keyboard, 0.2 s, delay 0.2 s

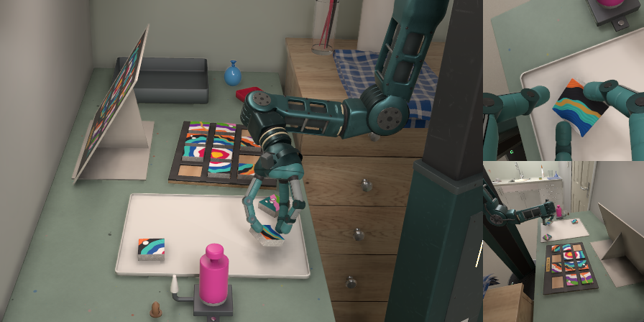R 102 781 1118, -3 83 -55, -65 40 64, 45, tips 0 -26 151, 29 17 152, -29 17 152. Base. Camera 850, 2 50 87, 100 -5 0

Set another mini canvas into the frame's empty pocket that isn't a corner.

> a13 r4 w31 i7 q5 j18 x15
